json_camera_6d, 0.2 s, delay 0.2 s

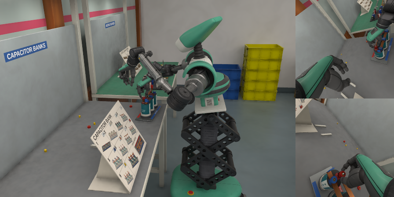R -30 -14 1797, 2 94 35, -97 11 -24, 6, tips 10 31 125, 20 61 126, 7 44 69, -10 41 62, -21 40 56. L -104 -88 1505, 3 93 36, 64 26 -72, 20, tips 15 -29 124, 24 -65 125, 6 -64 125, -10 -40 66, -21 -39 59. Base. Camera 784, -3 -93 -36
{"right": {"position": [-0.030, -0.014, 1.797], "rotation": [0.260, 0.331, -0.907, -0.965, 0.111, -0.237], "gripper": 0.006, "thumb": [0.010, 0.031, 0.125], "index": [0.020, 0.061, 0.126], "middle": [0.007, 0.044, 0.069], "ring": [-0.010, 0.041, 0.062], "little": [-0.021, 0.040, 0.056]}, "left": {"position": [-0.104, -0.088, 1.505], "rotation": [0.769, -0.251, 0.588, 0.639, 0.262, -0.723], "gripper": 0.020, "thumb": [0.015, -0.029, 0.124], "index": [0.024, -0.065, 0.125], "middle": [0.006, -0.064, 0.125], "ring": [-0.010, -0.040, 0.066], "little": [-0.021, -0.039, 0.059]}, "base": [0.000, 0.000, 0.000]}

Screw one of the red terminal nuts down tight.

{"right": {"position": [-0.029, -0.014, 1.797], "rotation": [0.260, 0.331, -0.907, -0.965, 0.111, -0.236], "gripper": 0.007, "thumb": [0.017, 0.029, 0.125], "index": [0.015, 0.064, 0.126], "middle": [0.007, 0.044, 0.068], "ring": [-0.010, 0.041, 0.062], "little": [-0.021, 0.040, 0.056]}, "left": {"position": [-0.104, -0.088, 1.505], "rotation": [0.769, -0.251, 0.588, 0.639, 0.262, -0.723], "gripper": 0.020, "thumb": [0.015, -0.029, 0.124], "index": [0.024, -0.065, 0.125], "middle": [0.006, -0.064, 0.125], "ring": [-0.010, -0.040, 0.066], "little": [-0.021, -0.039, 0.059]}, "base": [0.000, 0.000, 0.000]}
